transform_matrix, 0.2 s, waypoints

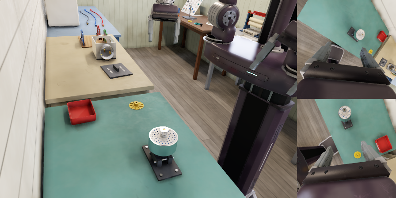R 359 -196 374, 23 39 -89, 90 -43 5, 88. L 341 235 402, 38 -20 -90, 24 -92 30, 91. Base. Camera 863 479 620, -48 -71 -52, -85 53 6
right matrix: 0.364 0.903 0.230 0.359 0.816 -0.428 0.389 -0.196 0.449 0.046 -0.892 0.374; gripper: 0.088
left matrix: 0.894 0.236 0.381 0.341 0.328 -0.924 -0.196 0.235 0.306 0.300 -0.903 0.402; gripper: 0.091
base: 0.000 0.000 0.000

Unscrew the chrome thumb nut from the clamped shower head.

right matrix: 0.401 0.858 0.320 0.371 0.750 -0.509 0.422 -0.171 0.525 0.071 -0.848 0.341; gripper: 0.078
left matrix: 0.937 0.131 0.325 0.354 0.208 -0.955 -0.214 0.217 0.282 0.268 -0.921 0.383; gripper: 0.087
